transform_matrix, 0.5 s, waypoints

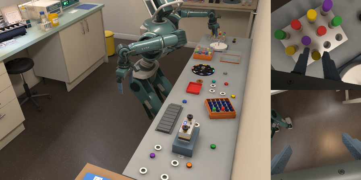R 57 -590 192, 0 0 -100, 0 -100 0, 110. L 322 663 61, 22 23 -95, 72 -70 0, 29. Base. Camera 618 -1587 915, -38 75 -55, 90 42 -5
right matrix: 1.000 0.000 0.000 0.057 0.000 -1.000 0.000 -0.590 0.000 0.000 -1.000 0.192; gripper: 0.110
left matrix: 0.662 0.715 0.223 0.322 0.677 -0.699 0.231 0.663 0.321 -0.002 -0.947 0.061; gripper: 0.029
base: 0.000 0.000 0.000

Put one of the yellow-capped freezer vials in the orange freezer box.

left matrix: 0.665 0.712 0.224 0.322 0.675 -0.702 0.228 0.663 0.320 -0.001 -0.947 0.062; gripper: 0.014
